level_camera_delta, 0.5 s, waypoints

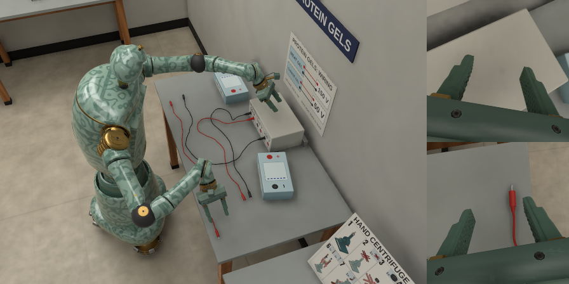R 5 1413 805, 28 78 -57, -90 1 -43, 62. L 287 1311 1341, 60 77 -23, -36 0 -93, 60. Base. Camera 1495, -1 76 65, 100 1 0

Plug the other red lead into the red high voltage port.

R491520480499511501500 L500494501 B500500500
